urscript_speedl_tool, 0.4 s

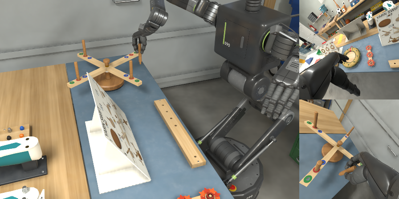R -48 628 1325, 1 100 -1, -78 1 63, 8, tips 15 35 124, 24 57 125, 6 58 125, -10 43 56, -22 42 51. L 362 468 652, -1 100 0, 70 0 71, 96, tips 15 12 123, 21 -106 124, 4 -106 125, -13 -107 122, -28 -104 102. Base. Camera 852, 0 58 82, 100 0 0

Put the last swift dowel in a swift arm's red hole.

speedl(in_tool([-0.130, 0.204, -0.051, 0.00, -0.01, 0.18]), a=5) # right
rq_move(255) # right
set_thumb([0.000, 0.000, 0.000]) # right
set_index([0.000, 0.000, 0.000]) # right
set_middle([0.000, 0.000, 0.000]) # right
set_ring([0.000, 0.000, 0.000]) # right
set_little([0.000, 0.000, 0.000]) # right
speedl(in_tool([0.001, 0.002, -0.001, 0.00, 0.00, 0.00]), a=5) # left
rq_move(0) # left
set_thumb([0.000, 0.000, 0.000]) # left
set_index([0.000, 0.000, 0.000]) # left
set_middle([0.000, 0.000, 0.000]) # left
set_ring([0.000, 0.000, 0.000]) # left
set_little([0.000, 0.000, 0.000]) # left
set_base([0.000, 0.000, 0.000])
